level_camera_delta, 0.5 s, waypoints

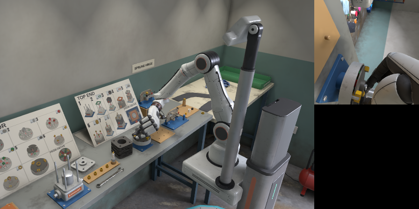R -76 800 1271, -78 49 -39, 42 -5 -91, 2, tips 22 50 176, 22 82 178, 9 64 89, -14 61 79, -31 59 72. Base. Camera 875, 2 43 90, 100 -5 0

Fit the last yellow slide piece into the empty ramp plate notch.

R500503500506500487498t501510497i501491497m500500500r500500500l501500501 B500500500
